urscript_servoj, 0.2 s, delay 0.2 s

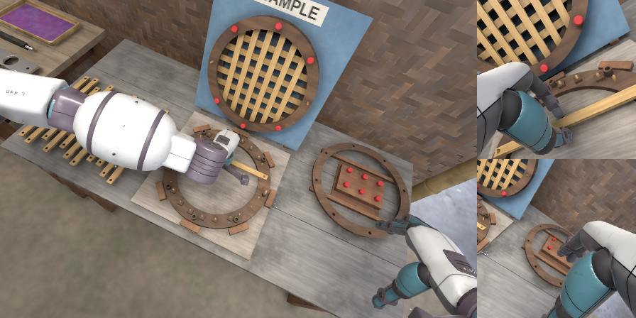R joints 139 85 -69 133 86 -89 48, 554 -359 277, 0 0 -100, 100 0 0, 119, tips 21 -14 152, 30 130 154, 6 130 155. L joints 138 35 -109 117 50 -76 96, 748 34 41, 9 1 -100, -99 -8 -9, 5, tips 29 -40 154, 30 -81 155, 7 -50 80. Torso joints 279. Base. Camera 386 -57 729, 48 7 -87, 37 -92 13
servoj([2.4188, 1.4765, -1.2124, 2.3205, 1.4951, -1.5469, 0.8383]) # right
rq_move(0) # right
set_thumb([0.021, -0.014, 0.152]) # right
set_index([0.030, 0.130, 0.154]) # right
set_middle([0.006, 0.130, 0.155]) # right
servoj([2.4164, 0.6120, -1.8970, 2.0478, 0.8755, -1.3234, 1.6748]) # left
rq_move(244) # left
set_thumb([0.029, -0.040, 0.154]) # left
set_index([0.030, -0.081, 0.155]) # left
set_middle([0.007, -0.050, 0.080]) # left
set_torso([0.279])
set_base([0.000, 0.000, 0.0000])

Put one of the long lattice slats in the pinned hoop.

servoj([2.4191, 1.4754, -1.2122, 2.3208, 1.4949, -1.5477, 0.8394]) # right
servoj([2.4615, 0.6785, -1.8554, 2.0657, 0.9410, -1.2280, 1.4805]) # left
set_middle([0.007, -0.050, 0.081]) # left
